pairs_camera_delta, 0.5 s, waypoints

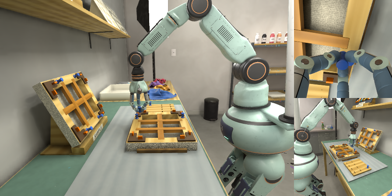R -38 56 900, 4 96 26, -92 -6 39, 9, tips 0 -13 147, 11 6 146, -10 6 147. Base. Camera 398, -4 -97 -26

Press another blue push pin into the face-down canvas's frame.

position x=-21 y=+43 z=-108 rotation rx=-0.2 ry=+7.6 rz=+2.3 grip=-9 thumb thumb_x=+0 thumb_y=+3 thumb_z=-1 index index_x=-4 index_y=-2 index_z=-2 middle middle_x=+4 middle_y=-3 middle_z=-2 | base forward=+0 left=+0 turn_left=+0.0
